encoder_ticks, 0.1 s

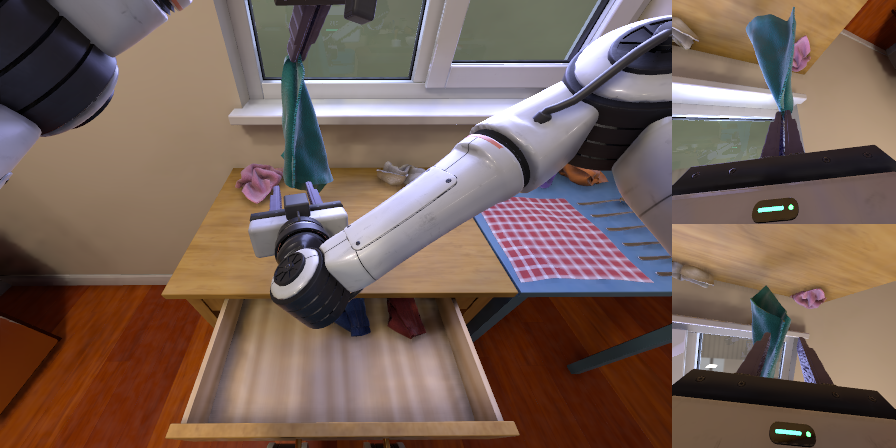R joints 108 1 -115 118 -157 90 -60, 512 81 1017, 94 22 -26, -23 97 0, 50. L joints 113 -3 -76 57 50 -108 75, 639 65 1219, 66 38 -64, -50 87 0, 4. Torso joints 319. Base. Head 0 45. Camera 151 0 1290, 71 0 -71, 0 -100 0
3274,2056,744,3388,261,3071,1370,50,3329,2018,1186,2694,2613,821,2898,4,319,0,0,2048,2047,2560

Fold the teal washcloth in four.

3275,2056,744,3388,261,3071,1371,50,3329,2017,1186,2692,2612,820,2899,0,319,0,0,2048,2047,2560
